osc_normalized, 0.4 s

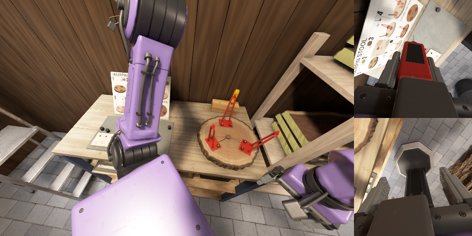R 357 -44 277, 0 0 -100, 0 -100 0, 94. L 259 635 430, 1 0 -100, -35 -94 0, 46. Base. Head 58 49. Camera 92 66 665, 35 56 -75, 85 -53 0

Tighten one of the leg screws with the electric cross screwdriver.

[0.000, 0.000, 0.000, 0.000, 0.000, 0.000, -1.00, 0.132, -0.121, -0.006, -0.001, 0.001, -0.035, 0.23, 0.000, 0.000, 0.000, 0.000, 0.000]
